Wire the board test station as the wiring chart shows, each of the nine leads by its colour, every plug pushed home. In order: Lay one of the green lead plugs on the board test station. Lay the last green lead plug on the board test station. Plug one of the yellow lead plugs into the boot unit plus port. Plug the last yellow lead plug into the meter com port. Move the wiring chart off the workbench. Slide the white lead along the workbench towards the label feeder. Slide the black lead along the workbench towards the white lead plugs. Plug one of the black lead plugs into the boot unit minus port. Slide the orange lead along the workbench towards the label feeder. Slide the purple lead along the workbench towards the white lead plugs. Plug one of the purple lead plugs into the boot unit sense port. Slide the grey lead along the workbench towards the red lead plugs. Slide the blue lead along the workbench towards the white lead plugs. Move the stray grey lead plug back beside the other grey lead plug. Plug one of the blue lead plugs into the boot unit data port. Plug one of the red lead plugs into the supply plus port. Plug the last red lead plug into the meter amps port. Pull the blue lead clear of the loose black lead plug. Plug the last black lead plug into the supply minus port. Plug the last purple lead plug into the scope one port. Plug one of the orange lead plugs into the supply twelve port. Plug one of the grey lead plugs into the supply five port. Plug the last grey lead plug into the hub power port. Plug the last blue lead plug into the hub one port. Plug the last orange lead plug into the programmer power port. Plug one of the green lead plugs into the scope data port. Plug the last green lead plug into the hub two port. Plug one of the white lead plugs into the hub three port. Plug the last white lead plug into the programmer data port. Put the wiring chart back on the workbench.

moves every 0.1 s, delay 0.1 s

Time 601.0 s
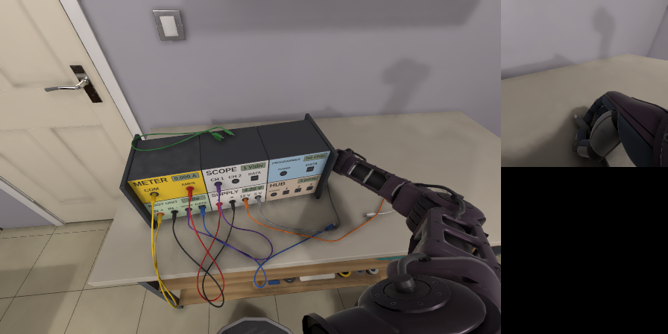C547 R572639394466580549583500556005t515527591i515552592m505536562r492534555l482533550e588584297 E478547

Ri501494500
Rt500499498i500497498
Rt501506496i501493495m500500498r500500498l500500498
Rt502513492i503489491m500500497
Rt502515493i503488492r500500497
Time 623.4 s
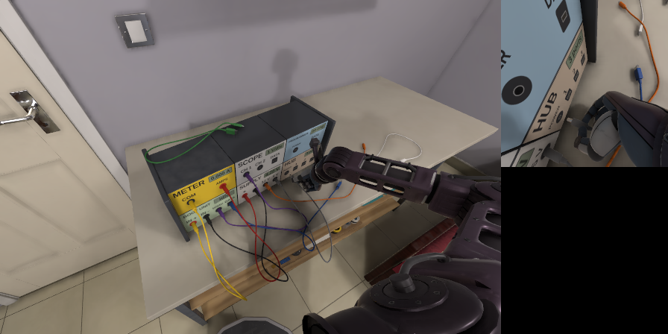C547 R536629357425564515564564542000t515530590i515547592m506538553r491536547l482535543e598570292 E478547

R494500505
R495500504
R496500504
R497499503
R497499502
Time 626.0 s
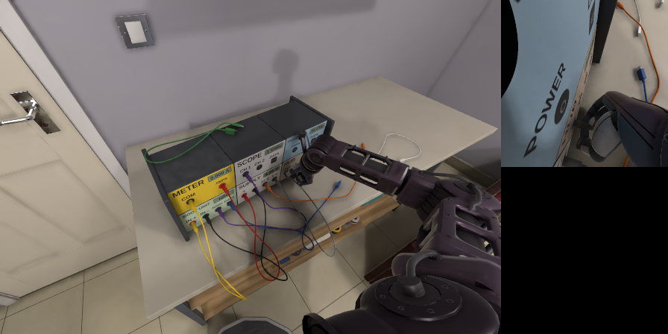C547 R531629363430570514570564531000t511531590i515548592m506538553r491536547l482535543e590577300 E478547

R498499500t499498500i499501500
Rt499496500i498503500
Rt500492500i499507499m500500501r500499501l500499501
R498500499t502493500i499507499m500499505r500498503
Rt503496501m500498506r500499505l500498504
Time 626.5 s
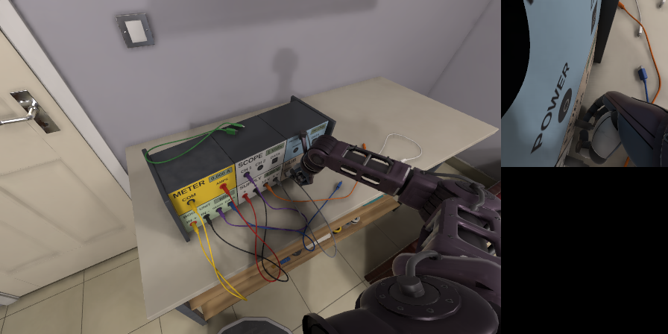C547 R532629362430570514570564532008t511525590i515553592m506538553r492535547l482535543e591577298 E478547

Ri499502500m500499506r500499504
Rm500500505
R501499499i500499500r500500502
Rr500500502l501500501
Rl501500501
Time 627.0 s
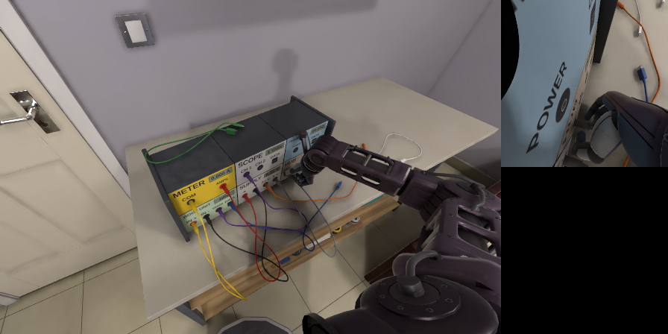C547 R532629362430570514570564532011t514523591i514556591m506536562r492534553l482533547e591576298 E478547

Rr500500502l501500501
Rl500500501
Rr500500502l500500501
R508494496501501499500l500500502
R524483489502504498500
R540476486504508495500
R548477488505512492500
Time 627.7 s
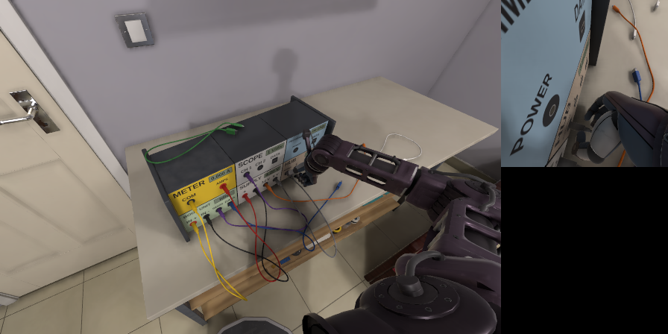C547 R536627360431571517572563531011t514523591i514556591m506537562r492534556l482533550e595573296 E478547

R550482493506514490500
R551485497506516488500
R551487498506518486500
R551488498505519485500
R551489499504519485500
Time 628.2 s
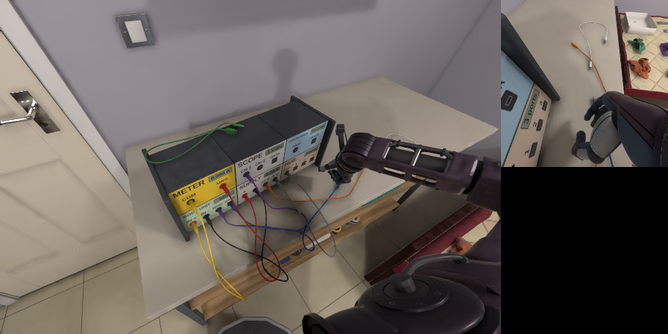C547 R561618358451578539587546517011t514523591i514556591m506537562r492534556l482533550e604557287 E478547

R552489500503520485500
R543491500502517487500
R528494500501511491500
R516496500500507494500
R512497499500505495500
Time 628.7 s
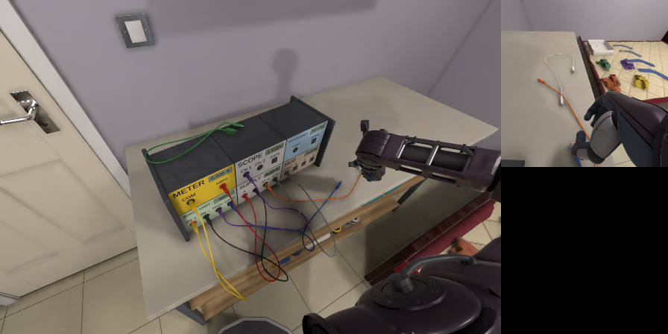C547 R584614359482583552596526493011t514523591i514556591m506537562r492534556l482533550e605551285 E478547

R511497500500505496500
R512497500500505496500
R512497500500505496500
R512497499500504496500
R515497499500505495500
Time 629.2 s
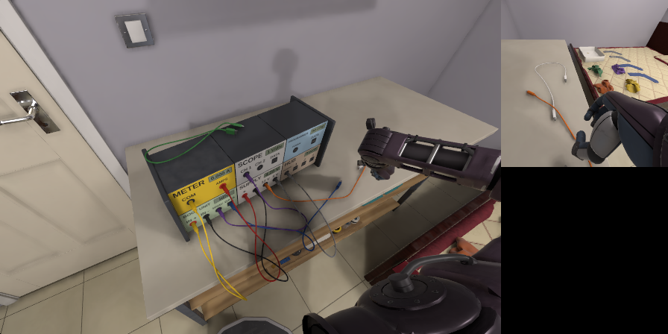C547 R592612359493584554597518483011t514523591i514556591m506537562r492534556l482533550e605551285 E478547

R522495500500508494500
R527494500500510493500
R530493500499511491500
R536494500498512490500
R541491501497513489500
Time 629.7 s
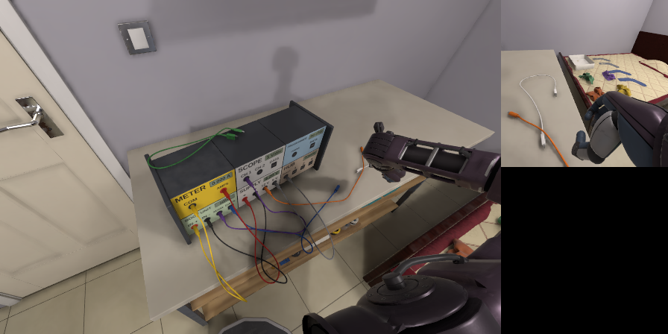C547 R603616359506584554596510473011t514523591i514556591m506537562r492534556l482533550e605553285 E478547

R529493501498510492500
hold
hold
R498500499499501499500
hold
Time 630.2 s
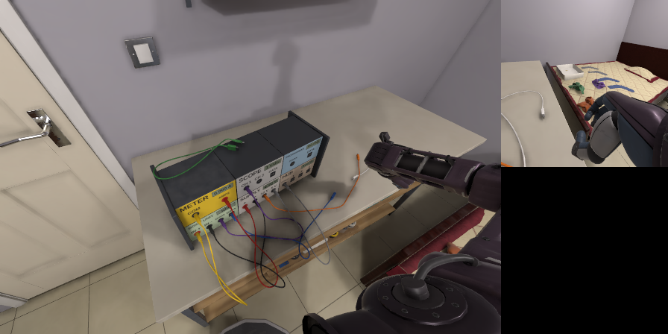C547 R615623359520584551592501461011t514523591i514556591m506537562r492534556l482533550e603559288 E478547

hold
hold
hold
R499499500500500500500 B499504505
B497516519
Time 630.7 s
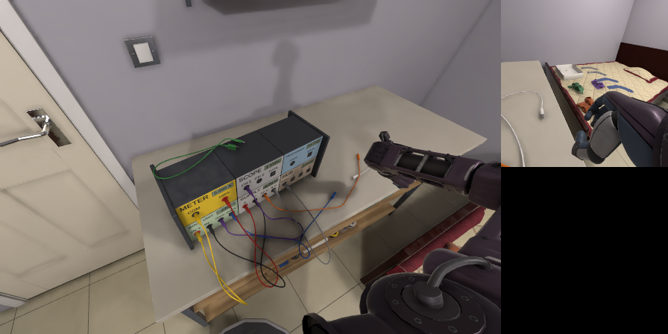C547 R615623359521584550592501461011t514523591i514556591m506537562r492534556l482533550e603558288 E478547

B494531537
R494496498 B492543551
B490548556
B491544551
B494532538
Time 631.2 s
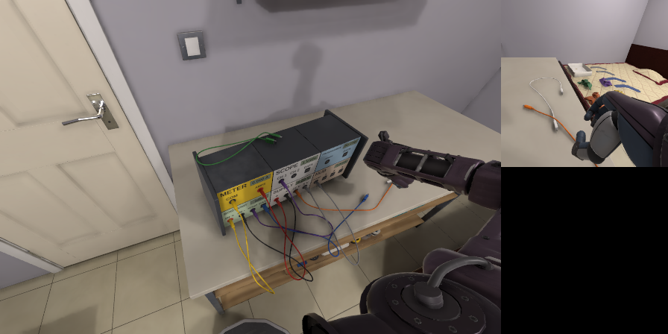C547 R615622359521584550592500461011t514523591i514556591m506537562r492534556l482533550e601558289 E478547

B497516520
hold
hold
hold
hold
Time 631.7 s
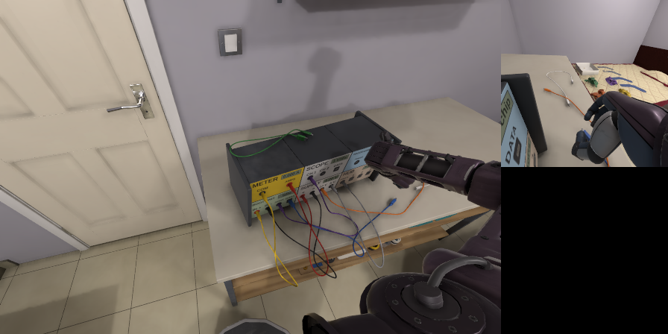C547 R615624359520584550592501461011t514523591i514556591m506537562r492534556l482533550e602558288 E478547

hold
hold
hold
hold
hold
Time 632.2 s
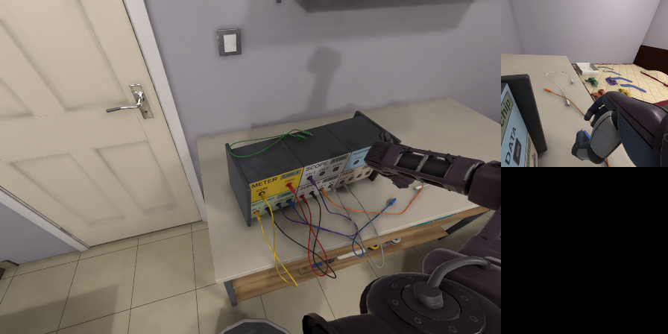C547 R615623359521584550592501461011t514523591i514556591m506537562r492534556l482533550e603558289 E478547

hold
R499501499
R499507500e500507500
R499515500e500516500
R499522500e500523500
R500526499e500525500
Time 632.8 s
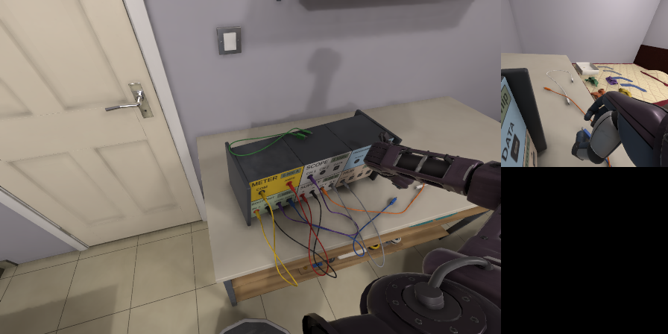C547 R615623359521584550592501461011t514523591i514556591m506537562r492534556l482533550e603559289 E478547

R500525499e500525500
R499520500e500524499
R499511500e501516499
hold
hold
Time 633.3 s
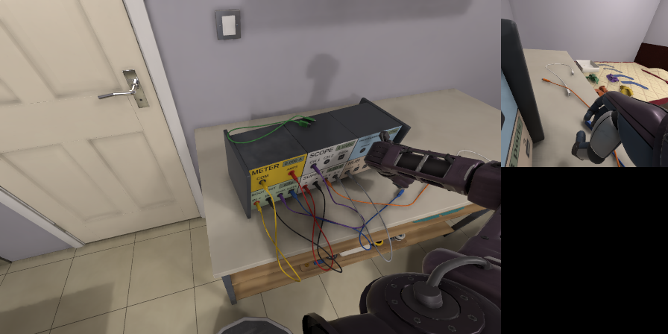C547 R615622359521584550592501461011t514523591i514556591m506537562r492534556l482533550e603558288 E478547

hold
hold
hold
E491498
E466494
E432488
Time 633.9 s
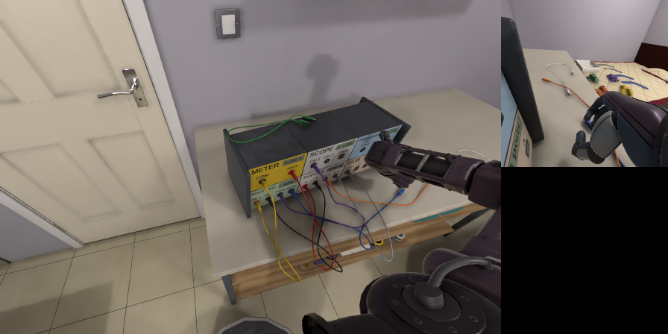C547 R615623360520584550592501461011t514523591i514556591m506537562r492534556l482533550e602558289 E478547

E400482
R499500499 E379479
E375478
E388481
E418486
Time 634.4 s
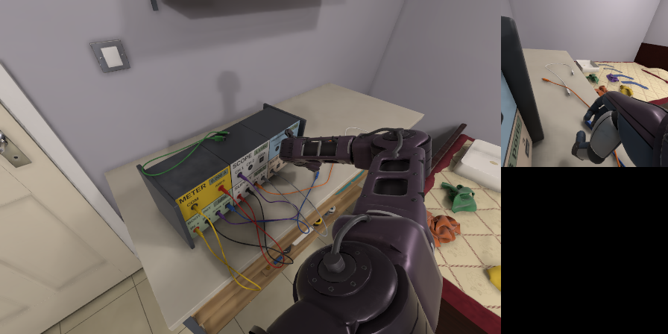C541 R530625399491584553599501516011t514523591i514556591m506537562r492534556l482533550e557560333 E446541

hold
hold
hold
hold
hold
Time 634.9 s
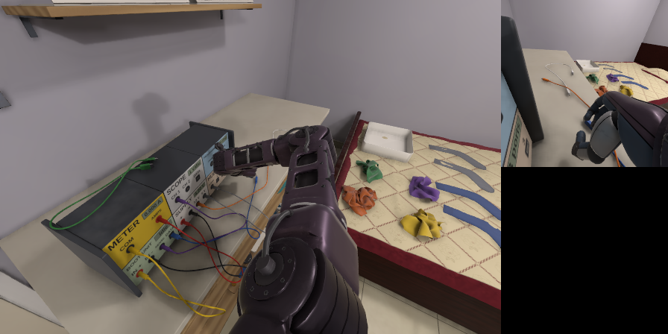C539 R493625401480584550593501537011t514523591i514556591m506537562r492534556l482533550e533561342 E434539

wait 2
R505497498
R513496496
R518495495
R518495494
R518497494500501500500
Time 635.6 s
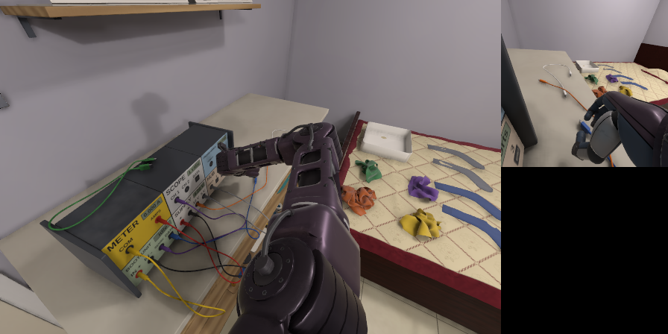C539 R498624400479584550593501537011t514523591i514556591m506537562r492534556l482533550e538557341 E434539

R523504493
R526511493
R518513495
R507512498
R500510499
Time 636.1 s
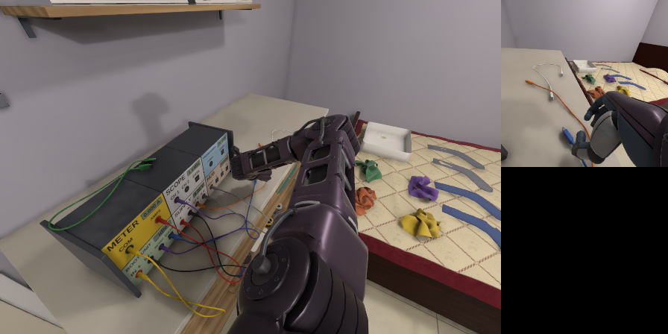C539 R507628398480584551593501536011t514523591i514556591m506537562r492534556l482533550e541554340 E434539

R500510499501501499500
R501510499e498509501
R499509499500500500500e497507500
Re497502500
Re498502500
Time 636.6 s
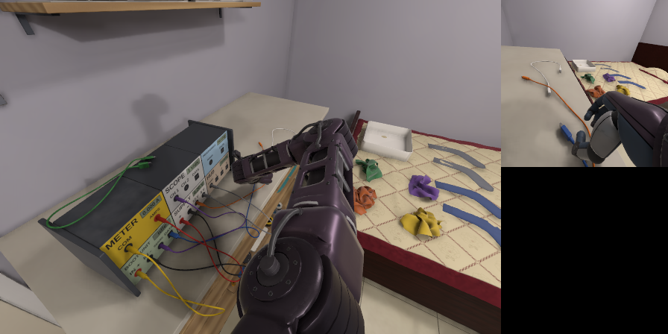C539 R507632398480584551593500536011t514523591i514556591m506537562r492534556l482533550e540557340 E434539

Re500502499
Re499501499
Re499501499
Re499501499
Re500502499
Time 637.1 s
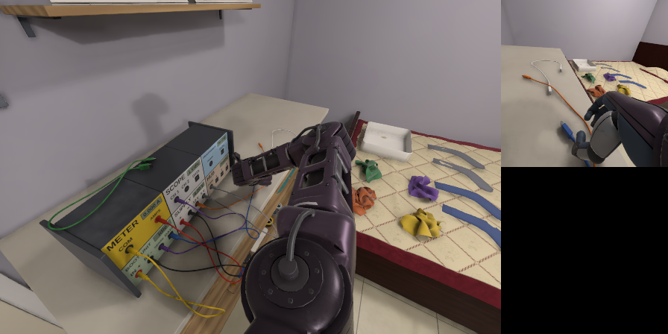C539 R507632398480584551593500536011t514523591i514556591m506537562r492534556l482533550e541557340 E434539

Re500501499
R500500499e500501499
Re499501499
hold
hold
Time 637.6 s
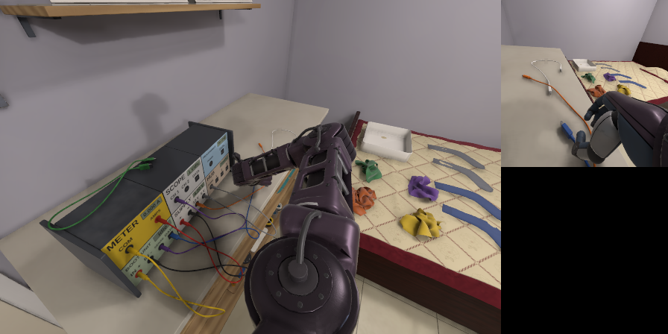C539 R507633398480584551593500536011t514523591i514556591m506537562r492534556l482533550e541558340 E434539

R499500500
R497504505
R495506512
R494508515500499500500
R495507511
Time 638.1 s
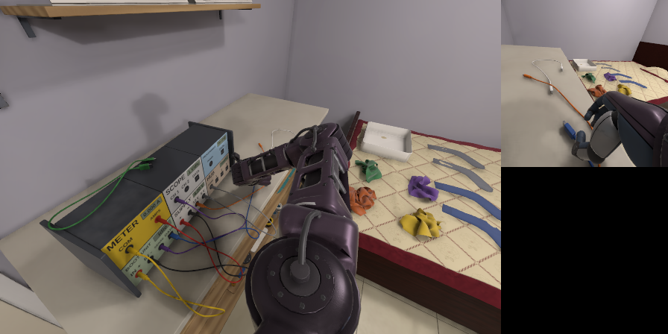C539 R507634400480584551593500536011t514523591i514556591m506537562r492534556l482533550e539558341 E434539

R497507504
R499507501e494503501
R500507500e495504501
R499507501e495505500
R498508500e496506500
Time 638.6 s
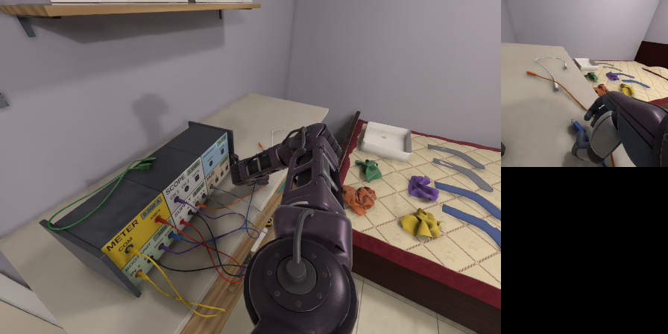C539 R505638403480584550593500537011t514523591i514556591m506537562r492534556l482533550e534560342 E434539

R499509499e497508499
R501506499e501508498
R501503499e502506498
Re502505498
hold
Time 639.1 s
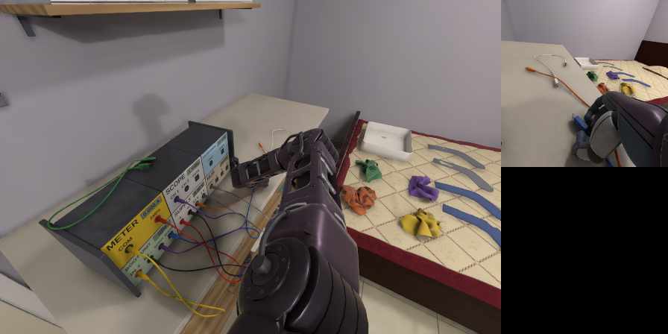C539 R505641403480584550593500537011t514523591i514556591m506537562r492534556l482533550e534563342 E434539

hold
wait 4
R499499499
R498498499
hold
R499499499
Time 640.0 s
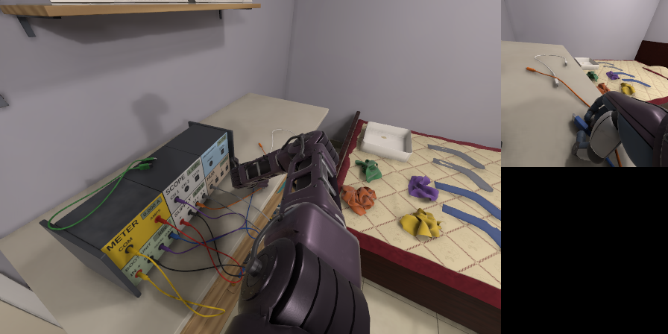C539 R505641403480584550593500537011t514523591i514556591m506537562r492534556l482533550e534564342 E434539

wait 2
Rt501505500i501496501
hold
Ri501495500
Ri500495500
Ri500495500
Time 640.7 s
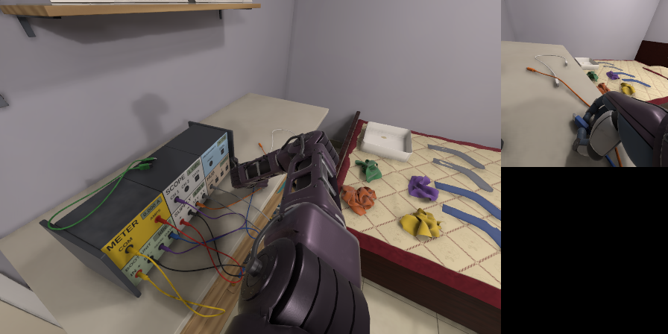C539 R505641403480584550593500537004t515527591i515551592m506537562r492534556l482533550e534564342 E434539

Rt500496500i500495500
Rt500501499i501497498
Rt501509495i502491494m500500498r500500498l500500498
Rt502517491i503486490m500500497l501500498
Rt502516491i503486490r500500497
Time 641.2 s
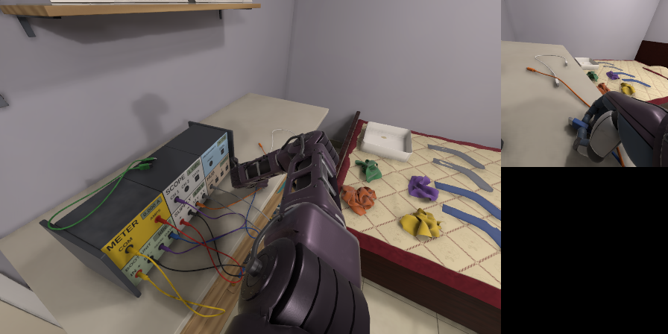C539 R505641403480584550593500537001t515528589i516546591m506537560r492534554l482533549e534564341 E434539

Rt502517490i503484489m500500497l501500498
Rt502518490r500500498
Ri504483489m500500497r500500498l500500498
Rt503519489i504482487r500500498l500500498
hold
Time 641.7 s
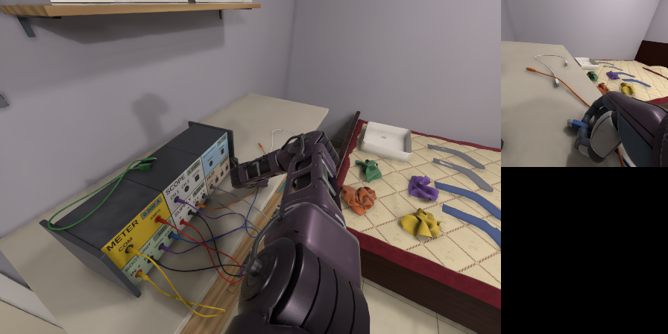C539 R505641403480584551593500537000t514529590i516546592m506537557r492534552l482533546e534564342 E434539

R499499498500499500500m500500498r500500498l500501498
R497494496500494500500
R495489493500489500500
R493485492500486500500m500501498r500501498l500501499
R493484492500486500500
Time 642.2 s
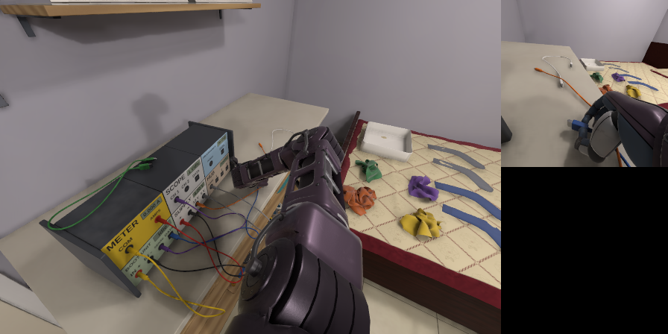C539 R503638402475584548589500545000t514529590i515546592m506537554r492534549l482534544e536561341 E434539

R492484492500485500500
R493486492500486500500
R495491494500491500500
R498496497500496500500r500501499
hold
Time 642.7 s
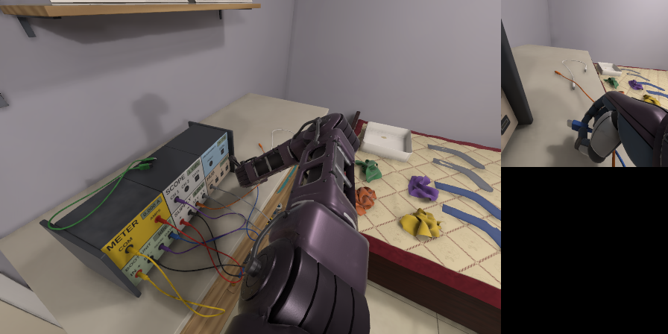C539 R500632399466584542578500562000t513529590i515546592m506538553r492535548l482535543e541553340 E434539

hold
hold
R500499500
hold
hold
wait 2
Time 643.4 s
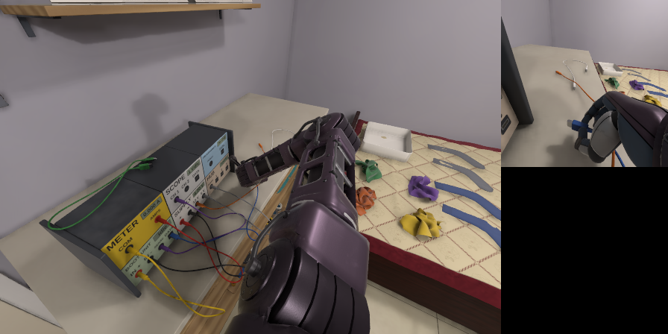C539 R500632399466584542578500563000t513529590i515546592m506538553r492535547l482535543e541553340 E434539

hold
hold
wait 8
R499478499
R499459499
R500463499
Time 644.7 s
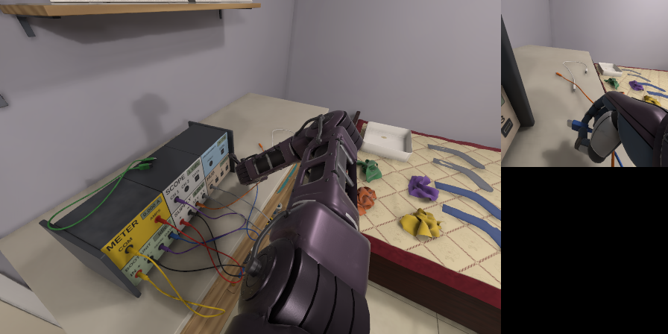C539 R500628399466584542578500563000t513529590i515546592m506538553r492535547l482535543e542551339 E434539

hold
hold
R499500500
hold
B500498500
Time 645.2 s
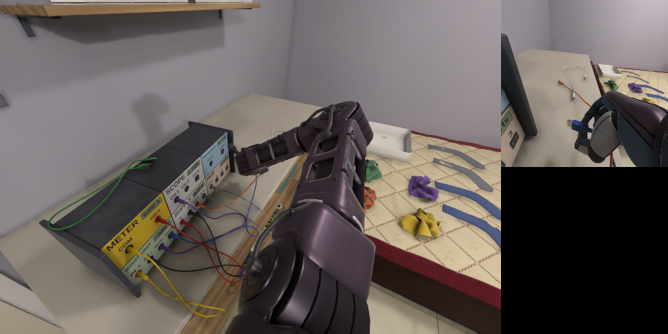C539 R500621399466584542578500563000t513529590i515546592m506538553r492535547l482535543e544546338 E434539

B499491502
B499481504
B498471506
B498462508
B497454509
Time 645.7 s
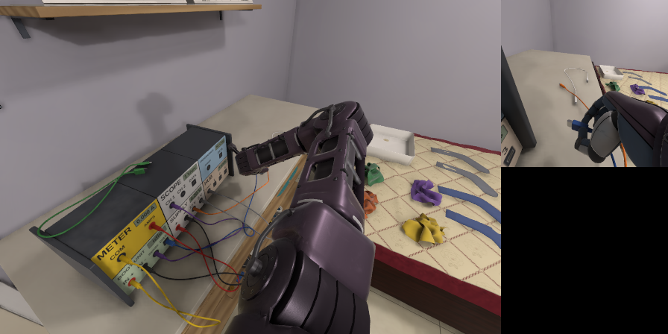C539 R501621399466584542578500563000t513529590i515546592m506538553r492535547l482535543e544546337 E434539

B497449510
B497446511
B497445512
B497445511
B497448511
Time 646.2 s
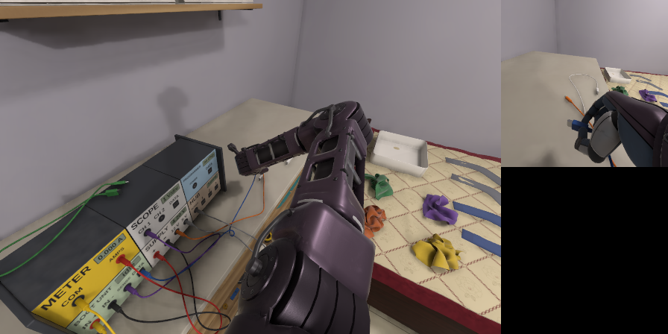C539 R500621399466584542578500563000t513529590i515546592m506538553r492535547l482535543e543546335 E434539

B497453510
B497459508
B498467506
B499477505
B499487503
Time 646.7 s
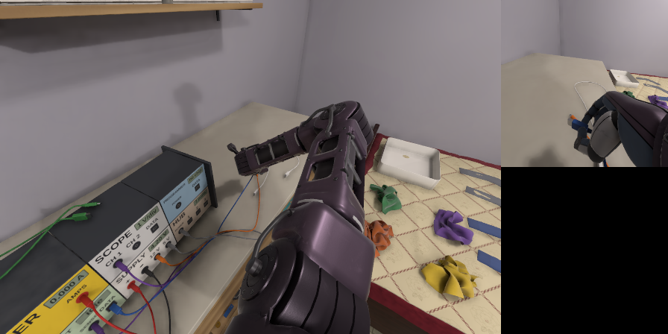C539 R500621398466584542578501563001t514529590i516546592m506538553r492535547l482535543e543546336 E434539

hold
hold
hold
hold
hold
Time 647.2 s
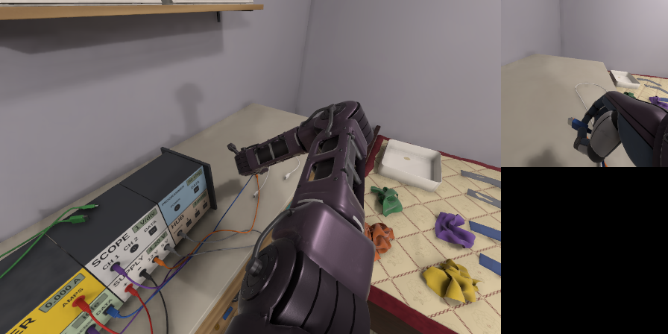C539 R500621399466584542578500563001t515529591i516546592m506538553r492535547l482535543e544546338 E434539

hold
hold
hold
R490501484494498507500
R481502468488495515500
R476502458482493520500
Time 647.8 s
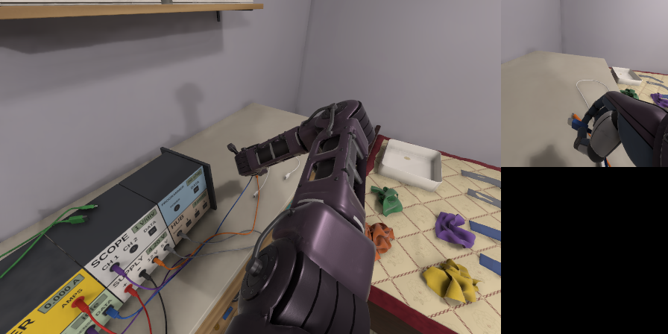C539 R498622395460584538577508564000t514529590i516546592m506538553r492535547l482535543e545545337 E434539

R475502455479492522500
R474503455477492524500
R474503457476492524500
R475503458475491523500
R476503459474491522500
